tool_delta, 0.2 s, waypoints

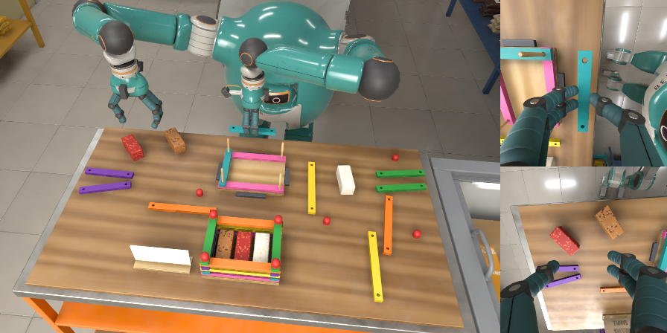R -289 687 784, 0 100 0, 99 0 -10, 71, tips 0 -45 146, 12 43 147, -12 43 147. L 10 760 835, 0 100 -4, 13 4 99, 14, tips 0 16 146, 12 -15 147, -12 -15 147. Base. Camera 839, 0 74 67, 100 0 0

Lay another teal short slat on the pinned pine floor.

R499501501500500500518t500491499i500509499m500509499 L471467460499499440487t500493498i500504499m500505498 B500500500
